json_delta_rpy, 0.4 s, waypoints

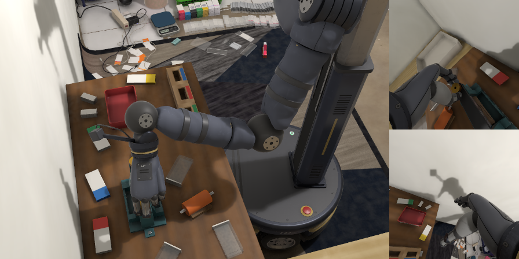R 543 6 403, 0 0 -100, 100 0 0, 96, tips 15 -12 123, 21 106 124, 4 106 125, -13 107 122, -28 104 102. L 481 492 110, 0 0 -100, 6 -100 0, 21, tips 16 -28 125, 24 -64 126, 6 -64 126, -10 -43 56, -22 -42 51. Camera 360 993 1029, 0 -62 -79, -100 1 -1

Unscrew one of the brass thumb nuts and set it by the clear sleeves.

{"right": {"position": {"x": -0.6, "y": 0.0, "z": 0.0}}, "left": {"position": {"x": -0.4, "y": 0.6, "z": -1.0}, "rotation": {"roll": 0.1, "pitch": 0.2, "yaw": -43.8}, "grip": 0.32, "thumb": {"thumb_x": 0.2, "thumb_y": 4.8, "thumb_z": 0.2}, "index": {"index_x": 0.0, "index_y": -5.0, "index_z": -0.1}, "middle": {"middle_x": -0.1, "middle_y": -5.2, "middle_z": 0.1}, "ring": {"ring_x": 0.0, "ring_y": 1.4, "ring_z": 0.3}, "little": {"little_x": 0.5, "little_y": 0.4, "little_z": 0.4}}}
